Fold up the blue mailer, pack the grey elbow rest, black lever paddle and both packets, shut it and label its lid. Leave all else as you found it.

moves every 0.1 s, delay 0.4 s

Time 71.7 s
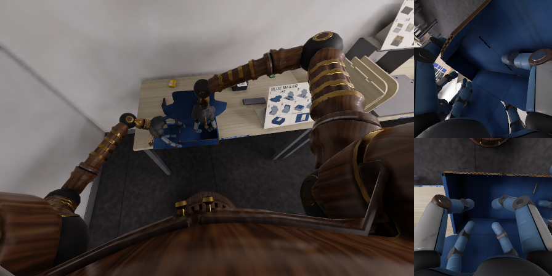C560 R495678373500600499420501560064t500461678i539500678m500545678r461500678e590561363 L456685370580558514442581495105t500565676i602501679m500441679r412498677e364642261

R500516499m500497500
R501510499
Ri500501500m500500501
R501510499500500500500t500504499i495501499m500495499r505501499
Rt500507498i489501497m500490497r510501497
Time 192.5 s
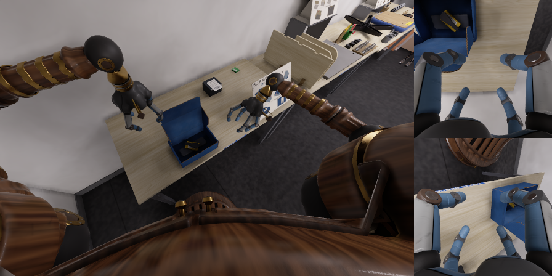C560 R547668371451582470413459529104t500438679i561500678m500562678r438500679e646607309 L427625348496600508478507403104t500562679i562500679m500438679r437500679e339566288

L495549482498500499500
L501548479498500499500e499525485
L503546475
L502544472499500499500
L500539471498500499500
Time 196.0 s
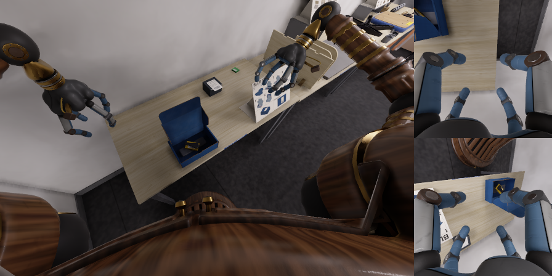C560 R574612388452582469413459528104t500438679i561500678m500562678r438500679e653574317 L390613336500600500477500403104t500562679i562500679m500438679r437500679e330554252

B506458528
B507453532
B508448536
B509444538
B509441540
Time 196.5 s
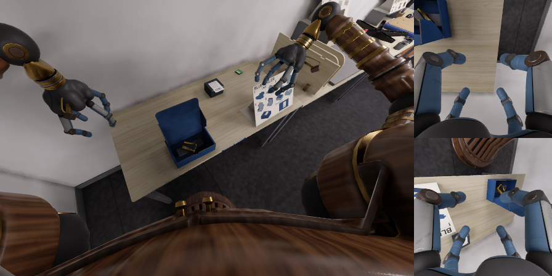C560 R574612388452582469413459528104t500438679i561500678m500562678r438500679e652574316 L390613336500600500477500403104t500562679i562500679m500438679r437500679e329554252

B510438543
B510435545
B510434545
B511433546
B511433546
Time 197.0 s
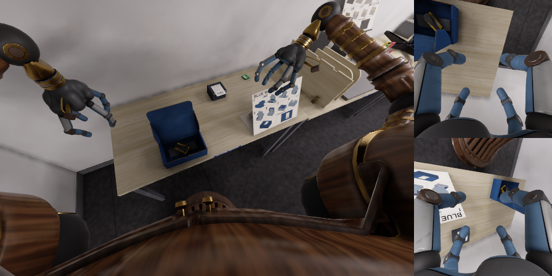C560 R574612388451582469413459528104t500438679i561500678m500562678r438500679e652574316 L390613336500600500477500403104t500562679i562500679m500438679r437500679e329554252

B511433546
B510434545
B510436544
B509439541
B509443539
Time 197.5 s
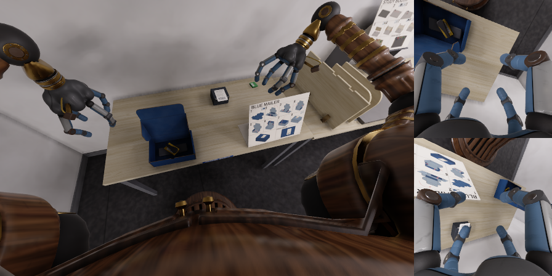C560 R574613388451582469413459528104t500438679i561500678m500562678r438500679e653574320 L390613336500600500477500403104t500562679i562500679m500438679r437500679e331554250

L499500499500500499500 B508447537
B507451534
B506456530
B506461526
B505467522
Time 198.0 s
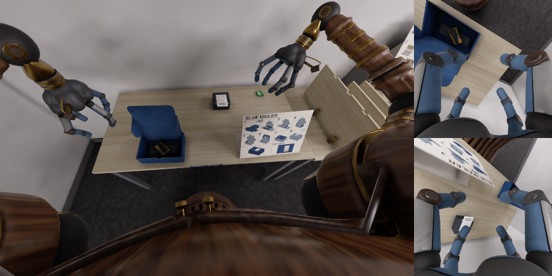C560 R574613388451582469413459528104t500438679i561500678m500562678r438500679e653574319 L390612336500600500477500403104t500562679i562500679m500438679r437500679e330554250

B503473518
B502480514
B502487509
B501494505
hold
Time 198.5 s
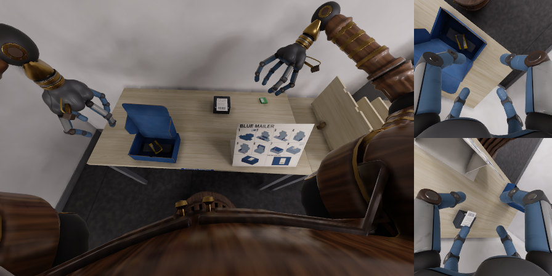C560 R574613388451582469413459528104t500438679i561500678m500562678r438500679e651574316 L390612336500600500477500403104t500562679i562500679m500438679r437500679e328554252

hold
hold
hold
hold
R508516511503498497500t500504500i497500500m500497500r504500500 L492511499501504496500
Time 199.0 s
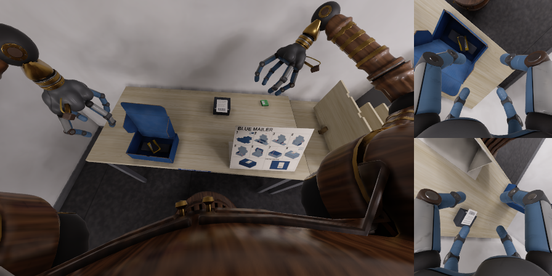C560 R574613388451582469413459528104t500438679i561500678m500562678r438500679e651574316 L390613336500600500477500403104t500562679i562500679m500438679r437500679e328554251

R515531523505496494500t500509500i491500500m500491500r509500500 L482524499502508493500
R517537527505496493500t500508500i493500501m500493501r507500500e489506514 L477529500502509491500
R519537526506496493500t500507498i489500498m500489498r511500497e491501512 L478528500502510491500
R521537526507496493500t500502500i499500500m500499500r502500500 L479528499502510491500
R521537526507497492500t500504500i497500500m500496500r504500500 L480527499503509492500e503529484
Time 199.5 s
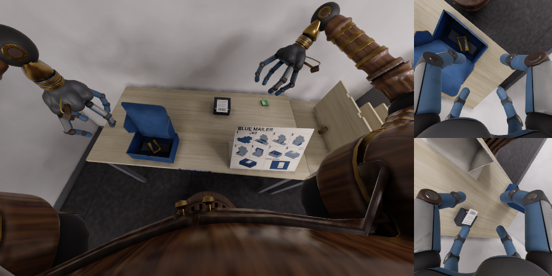C560 R576618392454584471412461525101t500440679i560500678m500560678r440500679e649576319 L387616336504600501473502404104t500562679i562500679m500438679r437500679e327561247

R520538526507496492500t500510498i487500497m500486497r513500497 L480527500503509492500e503526485
R520538527507496492500t500501501i500500501m500499501r500500501 L479527500502509492500
R518538528507496492500t500505499i493500499m500493499r507500499 L479528500502509492500
R518537528507496492500t500496501i505500502m500506502r495500502e485508514 L479527500502509492500
R519537528508496492500e486506513 L480528500502509492500
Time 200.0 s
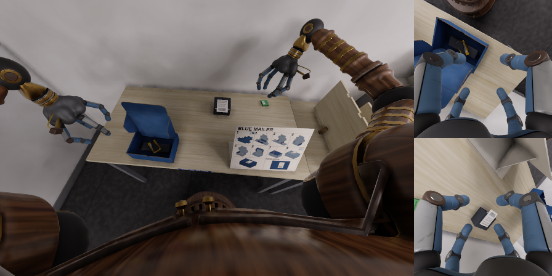C560 R587636405466591476406469516084t500448678i552500678m500552678r448500678e646578324 L378630336520598502458510410104t500562679i562500679m500438679r437500679e328576238

R520537528508496492500t500497501e484507515 L480527500502509492500
R520537528507497492500e481509517 L480527500502509492500
R520536528507497493500e480510517 L480527500502509492500
R521536528507496493500 L480528500502510492500
R522537528508496492500 L480528500503510492500
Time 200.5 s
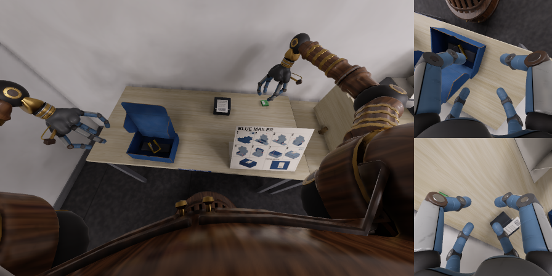C560 R597658421480597484402480505077t500451678i548500678m500548679r453500678e639583331 L367646337537593500445522419104t500562679i562500679m500438679r437500679e331590233

R520539526508496492500 L480527500502509492500
R518537522507496492500 L481525500502508493500e504509519
R512522512 L489515500501505497500
R505507503
R502499499502500499500 L502498498501500501500
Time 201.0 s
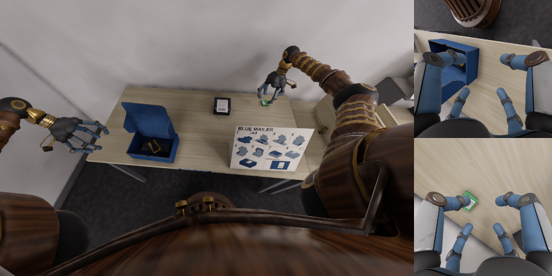C560 R609678437493600494400492496080t500451679i549500679m500550679r451500679e628589339 L356661337552585496436535431104t500562679i562500679m500438679r437500679e334600236

L501498498
hold
hold
hold
R500500500 L501499500
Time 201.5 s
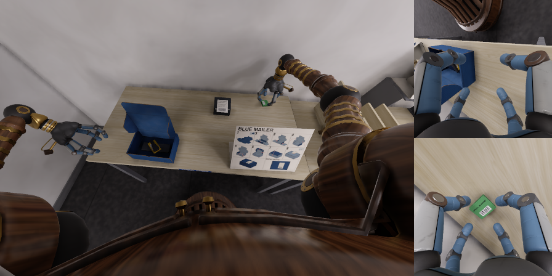C560 R614689443500600500400500492080t500451679i549500679m500550679r451500679e623593342 L351668337557582493434541437104t500562679i562500679m500438679r437500679e335603240

L501499500
R500499499
R500499499
hold
hold
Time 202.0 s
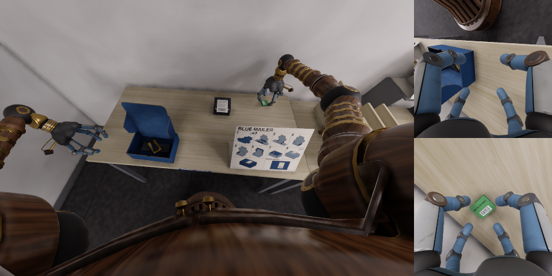C560 R614689443500600500400500492080t500451679i549500679m500550679r451500679e622593342 L351669337557582493434541437104t500562679i562500679m500438679r437500679e335603240

R500511499
R500522500500501500500
R499522499
R500514499
R501506499
hold
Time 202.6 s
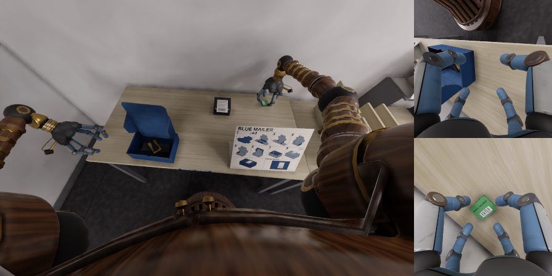C560 R614692444500600500400500492080t500451679i549500679m500550679r451500679e621594343 L351669338557582493434541437104t500562679i562500679m500438679r437500679e335603241

R500500498
hold
hold
hold
Rt500505500i495500500m500495500r504500500
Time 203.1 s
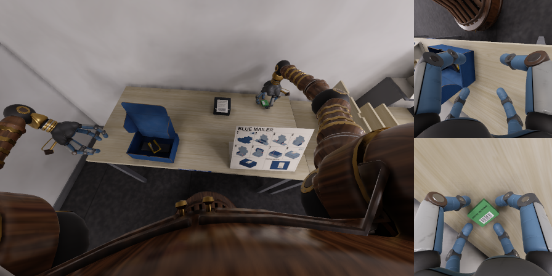C560 R614698444500600500400500493080t500451679i549500679m500550679r451500679e618598344 L351669338557582493434541437104t500562679i562500679m500438679r437500679e335603241

hold
Rt500505500r504500500
Rt500505500i495500500m500495500r504500500
Rt500505500i495500500m500495500r504500500
Rt500505500m500495500r504500500
Rt500505500i495500500m500495500r504500500
Rt500505500i495500500m500495500r504500500
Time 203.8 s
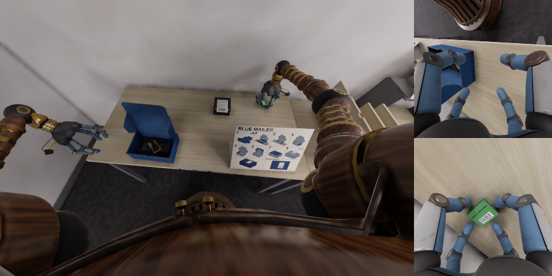C560 R614698444500600500400500493069t500457679i544500679m500545679r455500679e618598343 L351669338557582493434541437104t500562679i562500679m500438679r437500679e335603241

Rt500505500i495500500m500495500r504500500
Rt500505500i495500500m500495500r504500500
Rt500505500i495500500m500495500r504500500
Rt500501500i500499500m500495500r504500500
Rt500499500i500499500m500495500r499500500
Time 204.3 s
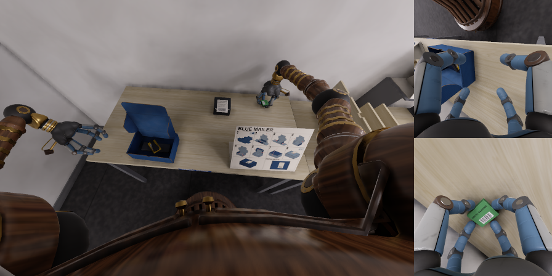C560 R614698444500600500400500493053t500465679i537500679m500538679r461500679e618598343 L351669338557582493434541437104t500562679i562500679m500438679r437500679e335603241

Rt500503498i495499498m500497498r504500498
Rt500508497i488500496m500492497r509500497
Rt500512495i484500493m500488494r515500494
R500498499t500512495i484500493m500487494r515500494
R500493499m500486494e499493503
R501484499t500510496
R501475499i485499494
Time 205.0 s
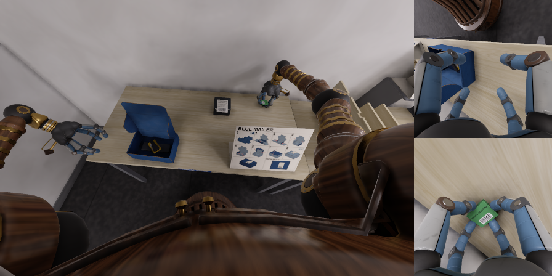C560 R614698444500600500400500493045t500468678i534500679m500533679r463500678e618598343 L351669338557582493434541437104t500562679i562500679m500438679r437500679e335603241

R500477499m500487494
R500488499
hold
hold
hold
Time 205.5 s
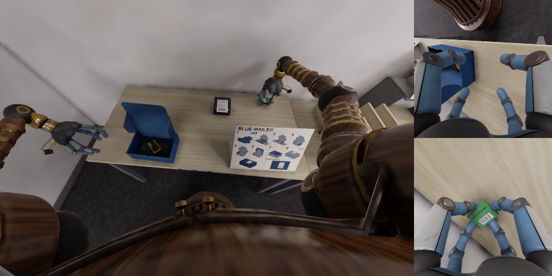C560 R614690444500600500400500493045t500468679i534501678m500532678r463500678e621593343 L351668338557582493434541437104t500562679i562500679m500438679r437500679e335603241

hold
R501498498
R502498498
hold
hold
hold
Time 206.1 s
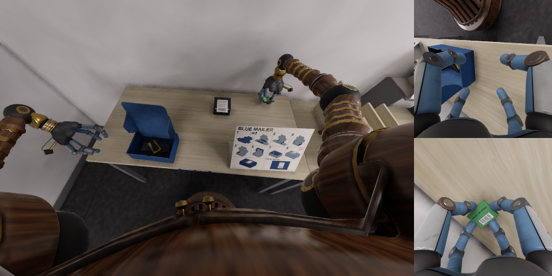C560 R614689444500600500400500493045t500468679i534501678m500532678r463500678e622592342 L351668338557582493434541437104t500562679i562500679m500438679r437500679e335603241

R486484491501503500500
R470470483502505501500r515498494
R461469477502506501500e521488487
R458476474501506501500e514491491
R456480473501506501500e510495493
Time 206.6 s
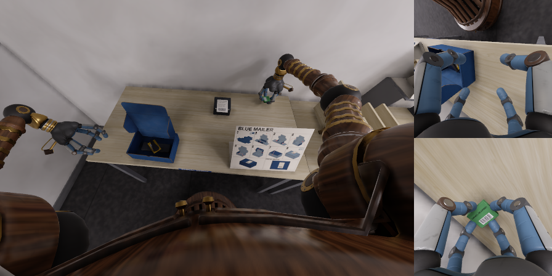C561 R611686442500600500400500495045t500468679i534500678m500532678r463500678e625591340 L351669338557582493434541437104t500562679i562500679m500438679r437500679e335603240

R455483472501506501500e508498493
R456484471501506502500e506498495
R457483470500506502500e504497497
R458482468500506501500e502497499
R458482468501506501500e500497501
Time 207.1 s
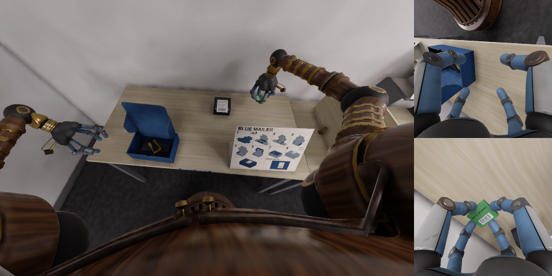C560 R591674431500600504400500506045t500468679i534500678m500532678r463499678e634587335 L351669338557582493434541437104t500562679i562500679m500438679r437500679e335603241

R458482468501506502500
R459483467500506502500
R459483467500506501500
R459482467501506501500e493497508
R459483466501506501500e491496510
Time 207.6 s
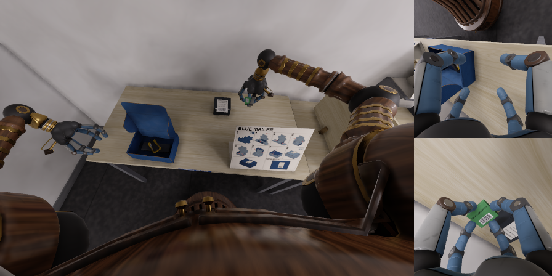C560 R565663413499600508402498519045t500468679i534500678m500532678r463499678e638585332 L351668338557582493434541437104t500562679i562500679m500438679r437500679e335603241

R460483465500506501500e488498512
R460484465500506502500e485502513
R461485465501506501500e485500514
R461485465501506501500
R461485465501506501500
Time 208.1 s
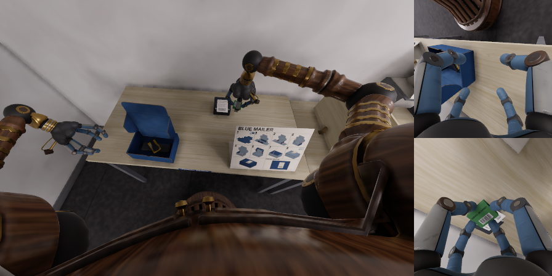C560 R543654395499599510405496530045t500468679i534500678m500532678r463499678e634583335 L351669338557582493434541437104t500562679i562500679m500438679r437500679e335603241

R460487465501506501500
R460489465501506501500t500511495i486498494m501488495r515500494e468501522
R460490464501505501500e466501522
R460491464501505501500e462502522
R459494465501506501500e457504522
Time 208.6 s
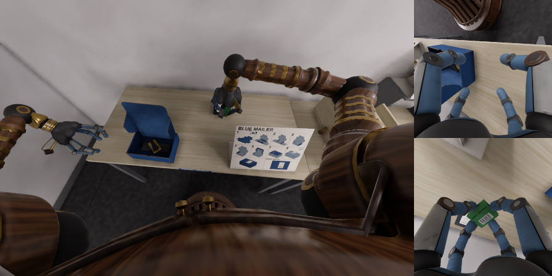C560 R523647378499599513409494540045t500468679i534500678m500532678r463499678e626583342 L351669338557582493434541437104t500562679i562500679m500438679r437500679e335603241

R459496466501506501500e453500522
R458497466501506501500e451485523
R457499467501506501500e446484521
R457501468501506501500e444497516
R457504469501506502500e442502511
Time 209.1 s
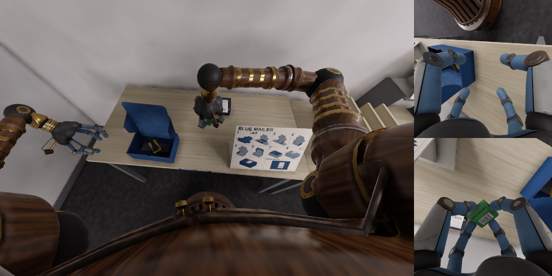C560 R500643359499599516414491550045t500468679i534500678m500532678r464500678e606584354 L351669338557582493434541437104t500562679i562500679m500438679r437500679e336603241

R456507470501506502500e441489510
R456509471501506501500r515498494e439489507
R456511473501506501500e440502501
R455513475501505502500e443510496
R455516477501505502500e444513492
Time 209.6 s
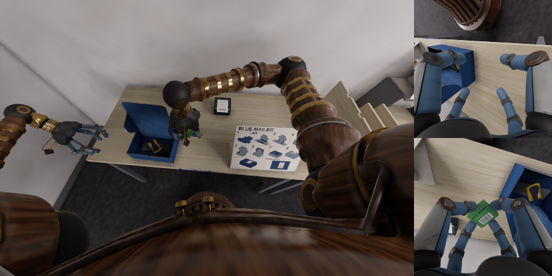C560 R476644342500598519421489560045t500468679i534500678m500532678r464500678e576580364 L351669338557582493434541437104t500562679i562500679m500438679r437500679e336603241

R455519479502506502500e446515489
R455521482502506501500e449515487
R455523486501506501500e451514484
R455525492501506502500e457514483
R457526499502505502500e463513483
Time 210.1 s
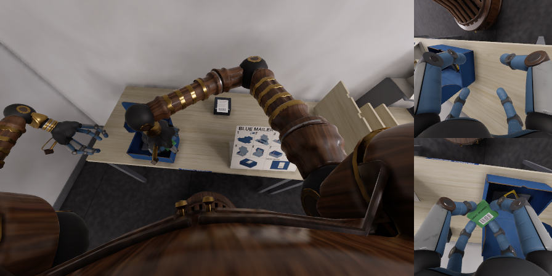C560 R448653328502598521429486570045t500468679i534500678m500532678r464500678e537582363 L351669338557582493434541437104t500562679i562500679m500438679r437500679e336603241

R462524515500504502500e475511487
R470521531497503502500e490510493
R482521543494501503500e507514499
R493524546492500503500e516522500
R500527540492500503500
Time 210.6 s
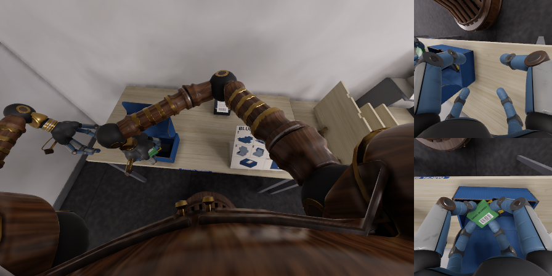C560 R424667326504597523438485577045t500468679i534500678m500532678r464500678e515589355 L352669338557582493434541437104t500562679i562500679m500438679r437500679e336603241

R503528530494500503500
R503523517496499502500
R503515506498499501500
R502506501
hold
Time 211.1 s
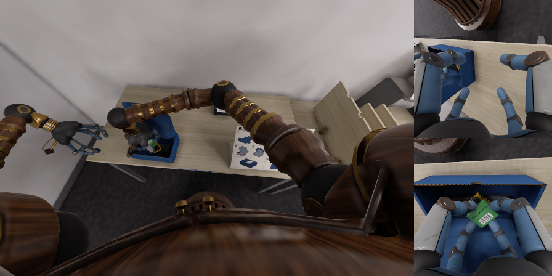C560 R418679344502599510439493579045t500468679i534500678m500532678r464500678e518596353 L352669338557582493434541437104t500562679i562500679m500438679r437500679e336603241

hold
R502499500
hold
R502499500
R502499500
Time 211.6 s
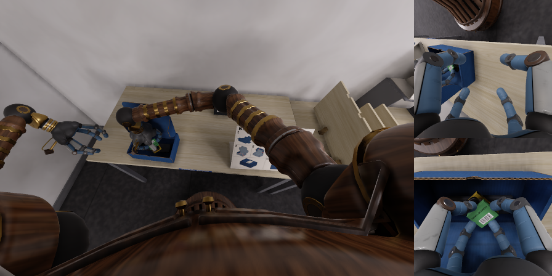C560 R418685347501600507439495579045t500468679i534500678m500532678r464500678e521601353 L352669338557582493434541437104t500562679i562500679m500438679r437500679e336603241

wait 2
Rt500506498i493499498m500494498r508499498
Rt500501500i499500500m500499500r501500500
Rt500499500i501500500m500501500r499500500
Rt500498499i501500499m500502499r499500499
Rt500498499i502500499m500502499r498500499
Rt500498500i503500500m500503500r497500500
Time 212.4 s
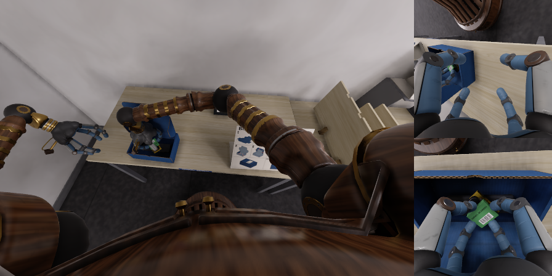C560 R419685348501600507439495579045t500468679i534500679m500532678r463500678e521601353 L352669338557582493434541437104t500562679i562500679m500438679r437500679e336603241

Rt500491500i509500500m500509500r491500500
Rt500490500i509500500m500510500
Rm500508500r495500500
Rt500496500m500505501r499500500
Rm500502501
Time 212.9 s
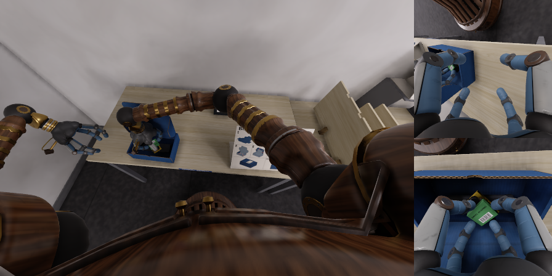C560 R419685348501600507439495579055t500463679i539500679m500537678r459500678e521601353 L352669338557582493434541437104t500562679i562500679m500438679r437500679e336603241

hold
R501491497
R501476493503500500500e494487503
R500467483506500500500e490482503
R499468468508500499500e483483499
R504474457509500498500e481487496
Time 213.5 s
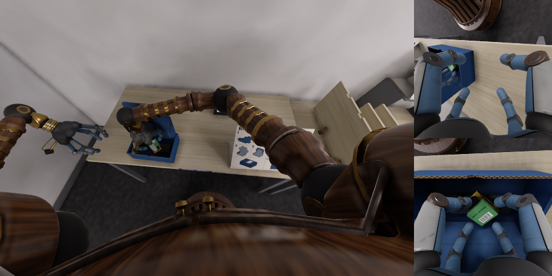C560 R419685348501600507439495579072t500454679i546500679m500546679r454500678e521601353 L352669338557582493434541437104t500562679i562500679m500438679r437500679e336603241

R512480454509500498500e486490497
R514487464506500499500e490495497
R508493484
hold
hold
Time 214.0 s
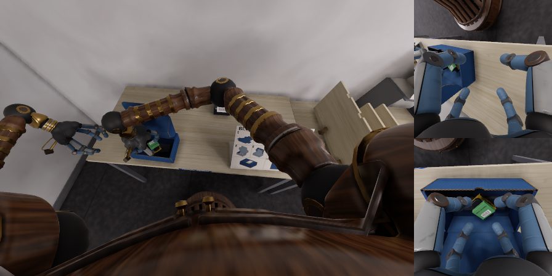C560 R419671336502598519439486578072t500454679i546500679m500546679r454500678e517593354 L352669338557582493434541437104t500562679i562500679m500438679r437500679e336603241

hold
hold
R501499498
R501499498
R501499498
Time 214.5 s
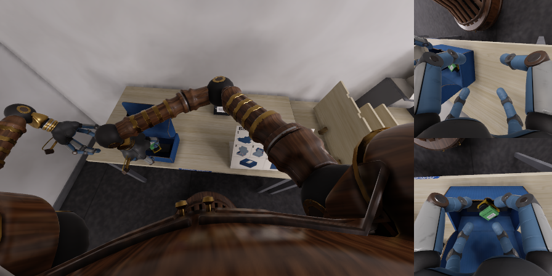C560 R422668327503597524438483577072t500454679i546500679m500546679r454500678e515592353 L352669338557582493434541437104t500562679i562500679m500438679r437500679e336603241

hold
hold
hold
R506478504499500505500t500505500i495500500m500494500r504500500 L505489508498500502500t500499500i498500500m500502500r501500500
R510457509497499511500t500511500i490500500m500489500r510500500e532487517 L508478517496501504500t500494499i492500499m500508499r508500499
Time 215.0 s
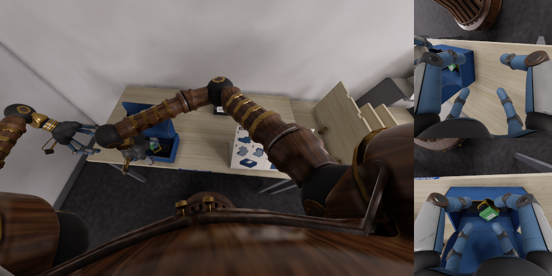C560 R422668326503597524438483577072t500454679i546500679m500546679r454500678e515592353 L352669338557582493434541437104t500562679i562500679m500438679r437500679e336603241

R512449512496499513500i490500500m500494500r511500500e539485519 L512474520495501505500t500498500i498500500m500502500r502500500
R512450512496499513500t500506498i490500497m500489496r510500497e537488515 L514475519495501505500t500496499i494500499m500506499r506500499
R508449513497499513500t500501500i499500500m500498500r501500500e535489512 L514477518496501504500t500502501i502500501m500497501r498500501
R504450515496499512500t500502499i497500499m500496499r502500499e533490510 L514478518496500504500i502500500m500498500
R503453520496499512500t500511496i485500494m500485494r515500494e533493508 L515479519496500504500t500502501
R502454525497499513500t500500501i500500501m500500501r499500501e532496506 L517480520496501504500
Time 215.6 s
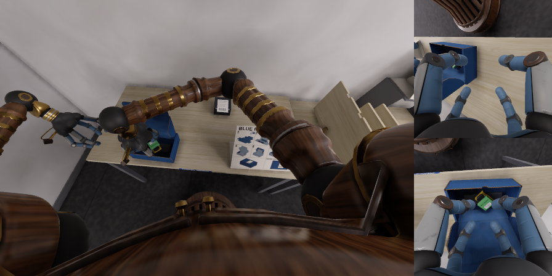C560 R425650330488597520441477577054t500464679i537500679m500538679r463500678e526587359 L355660345552584488431533436096t500559678i558500679m500443679r442500678e335598249

R502457529496499513500t500501500i497500500m500497500r502500500e531500504 L517481521495501504500i501500500m500499500
R503461533496499513500t500494503i508500504m500508504r492500504e532501503 L517481521495501504500
R505466537497499513500m500505502 L517479520496501504500e506476533
R508471540497499513500r497500502 L516478519496501505500e506466531
R512484542496499513500 L515477518496500505500e508468531
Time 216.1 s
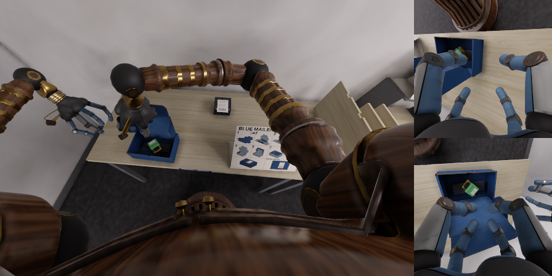C560 R426622342463592512446468578042t500468678i530500677m500530677r469500677e549583365 L363648357545587479428521434100t500560679i559500679m500441679r440500679e335586267

R515500540497499512500 L515477517496500504500
R512517525498499509500 L516476516496501504500e513480532
R505529507499500505500e511518493 L516476515496501504500e514469531
R501533498500500502500e506527491 L514475514496501504500e515468530
R501530496e502530490 L513475512496500504500e516473528
